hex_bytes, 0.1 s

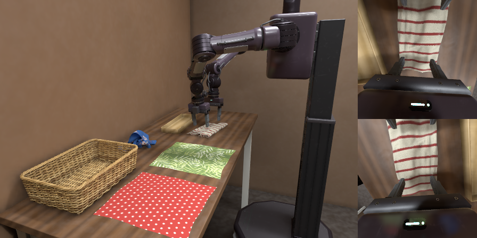R 188 434 1457, -3 99 -14, -82 6 57, 68. L 110 434 1350, 12 99 7, 82 -5 -57, 68. Base. Camera 489, -1 29 96, 100 3 0

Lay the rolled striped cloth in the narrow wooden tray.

82076B7F87D38117F354880E8937F883B818821547800800800
